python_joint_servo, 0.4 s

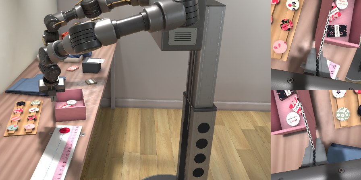R joints 76 23 -106 37 -62 30 13, 639 -288 155, -4 38 -93, 99 10 0, 2. L joints 79 14 -112 67 -38 12 63, 604 44 154, 4 -46 -88, -100 -10 0, 2. Torso joints 915. Base. Camera 395 1449 809, -11 -91 -40, -99 12 2
right.servo_j([1.335, 0.397, -1.843, 0.641, -1.087, 0.529, 0.232])
right.gripper.move(0.002)
left.servo_j([1.373, 0.237, -1.957, 1.169, -0.669, 0.216, 1.108])
left.gripper.move(0.002)
torso.move(0.915)
base.move(0.000, 0.000, 0.000)

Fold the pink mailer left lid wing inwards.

right.servo_j([1.305, 0.490, -1.716, 0.806, -1.078, 0.380, 0.316])
right.gripper.move(0.000)
left.servo_j([1.362, 0.266, -1.933, 1.249, -0.662, 0.113, 1.170])
left.gripper.move(0.000)
